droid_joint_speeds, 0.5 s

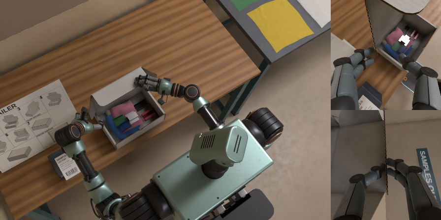R joints -6 -1 103 78 -43 -76, 559 -76 1077, 74 67 -4, 5 0 100, 0, tips 0 -6 145, 12 8 147, -12 7 146. L joints 12 11 103 42 -91 46, 541 169 1020, 32 -52 -79, -82 -57 5, 50, tips 0 34 146, 12 -33 147, -12 -33 146. Torso joints 851. Base. Camera -25 294 2476, 27 -26 -93, -57 -82 6

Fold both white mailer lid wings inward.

[0.04, 0.01, -0.30, 0.68, 0.00, -0.89, 1.00, 0.000, 0.000, 0.000, 0.000, 0.002, 0.003, 0.000, -0.003, 0.000, 0.00, 0.00, 0.00, 0.00, 0.00, 0.00, 0.60, 0.000, 0.000, 0.000, 0.000, 0.000, 0.000, 0.000, 0.000, 0.000, 0.000, 0.000, 0.000, 0.000]
